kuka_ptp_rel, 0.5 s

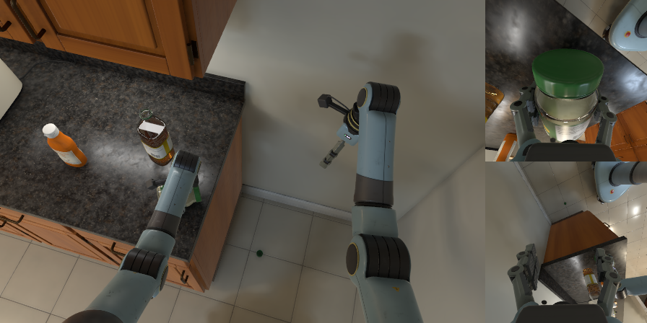R joints 62 -13 46 4 -106 123, 637 -69 1221, 0 18 -98, -94 34 6, 94. L joints 29 7 54 -7 -88 -64, 499 357 933, -10 22 -97, -87 -49 -2, 83. Torso joints 704. Camera 122 27 2039, 45 13 -88, 28 -96 0

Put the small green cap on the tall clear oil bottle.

R: PTP_REL {A1 0.03, A2 -0.01, A3 -0.10, A4 -0.01, A5 0.06, A6 0.00}
L: PTP_REL {A1 -7.45, A2 6.99, A3 17.21, A4 16.98, A5 -5.14, A6 1.16}
L: GRIP(64.1)
